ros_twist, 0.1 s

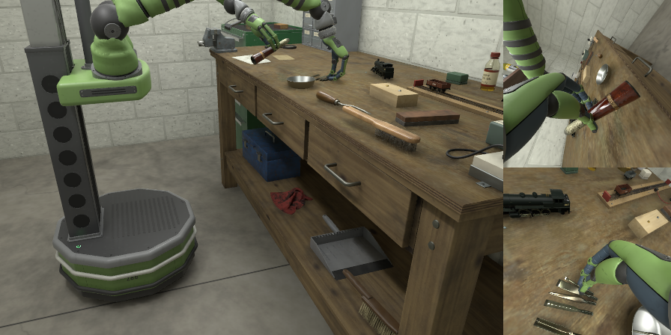R 844 -313 917, -4 32 -95, 52 -80 -30, 0, tips 15 34 146, 23 45 144, 6 46 144. L 673 -129 1008, 58 -18 -80, -5 97 -25, 23, tips 15 -24 147, 23 -62 144, 6 -62 144. Camera 90 -1688 1230, 27 87 -41, 95 -30 -1

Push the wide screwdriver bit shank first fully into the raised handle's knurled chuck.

right_twist: {linear: {x: 0.000, y: 0.000, z: 0.000}, angular: {x: 0.00, y: 0.00, z: 0.00}}
right_gripper: {position: 0.000}
right_thumb: {thumb_x: -0.001, thumb_y: 0.019, thumb_z: 0.007}
right_index: {index_x: 0.000, index_y: 0.000, index_z: 0.000}
right_middle: {middle_x: 0.000, middle_y: 0.000, middle_z: 0.000}
left_twist: {linear: {x: 0.000, y: 0.000, z: 0.000}, angular: {x: 0.00, y: 0.00, z: 0.00}}
left_gripper: {position: 0.008}
left_thumb: {thumb_x: 0.000, thumb_y: 0.000, thumb_z: 0.000}
left_index: {index_x: 0.000, index_y: 0.000, index_z: 0.000}
left_middle: {middle_x: 0.000, middle_y: 0.000, middle_z: 0.000}
